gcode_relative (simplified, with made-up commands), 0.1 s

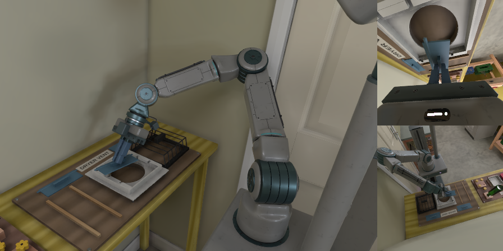R 520 92 95, 7 58 -81, -98 20 6, 6. Camera -7 673 646, 39 -79 -48, -87 -48 8

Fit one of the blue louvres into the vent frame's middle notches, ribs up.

G91 G1 X-1.7 Y-10.2 Z-5.2 A-0.1 B-0.1 C1.4 S0.2
